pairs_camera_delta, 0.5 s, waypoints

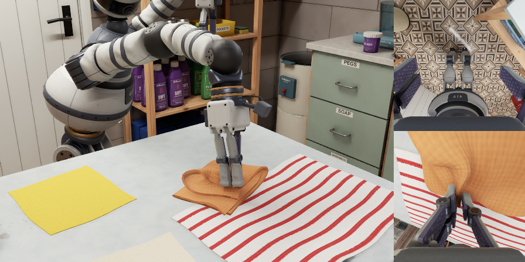R 71 88 860, 8 100 2, 54 -6 84, 8. L 28 -289 1384, 1 93 38, -16 37 -91, 120. Camera 451, -1 -93 -38

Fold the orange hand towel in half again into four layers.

R: position x=+4 y=-6 z=+0 rotation rx=-2.9 ry=-1.3 rz=+2.4 grip=-3 | L: position x=+0 y=+0 z=+0
